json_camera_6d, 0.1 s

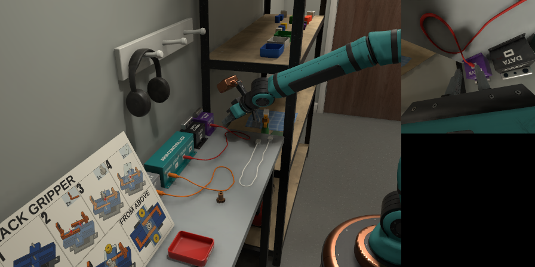R 111 -54 1435, -49 41 77, -70 34 -63, 31. Camera 682, -3 -89 -45
{"arm": {"position": [0.111, -0.054, 1.435], "rotation": [0.520, 0.845, -0.126, -0.703, 0.339, -0.625], "gripper": 0.031}}

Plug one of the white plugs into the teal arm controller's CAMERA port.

{"arm": {"position": [0.132, -0.047, 1.416], "rotation": [0.399, 0.895, -0.202, -0.840, 0.268, -0.471], "gripper": 0.031}}
